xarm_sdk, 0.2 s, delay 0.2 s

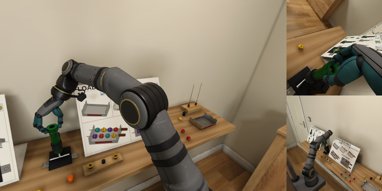R 476 269 166, 0 -1 -100, -20 98 -1, 29, tips 12 17 104, 18 59 105, 3 59 105. Base. Camera -19 202 516, 77 -46 -44, -48 -87 7
arm.set_servo_cartesian([476.4, 269.0, 166.2, -179.7, 0.2, -168.7])
arm.set_gripper_position(305)
arm.move_thumb(12.2, 17.3, 104.5)
arm.move_index(18.1, 59.1, 105.4)
arm.move_middle(3.4, 58.6, 105.0)
base.move(0.0, 0.0, 0.0)

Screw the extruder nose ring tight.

arm.set_servo_cartesian([476.0, 269.3, 165.6, -180.3, 0.4, -225.7])
arm.set_gripper_position(145)
arm.move_thumb(14.5, 30.8, 101.5)
arm.move_index(17.1, 52.5, 103.4)
arm.move_middle(3.3, 54.6, 104.0)
base.move(0.1, -0.2, 0.0)
